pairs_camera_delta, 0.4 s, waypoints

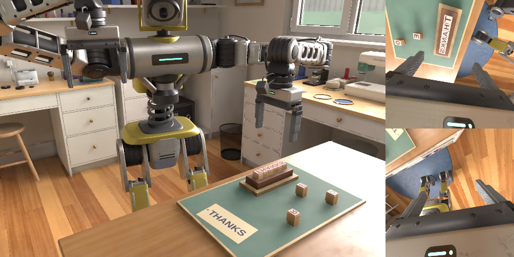R -223 -114 719, 1 93 36, -93 14 -33, 110. L 222 4 827, 1 93 36, -54 -30 78, 110. Base. Camera 1314, -1 -93 -36

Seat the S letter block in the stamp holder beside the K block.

R: position x=+0 y=+0 z=+0 | L: position x=-21 y=-24 z=-2 rotation rx=+0.2 ry=+0.0 rz=+0.1 | base forward=+0 left=+0 turn_left=+0.0
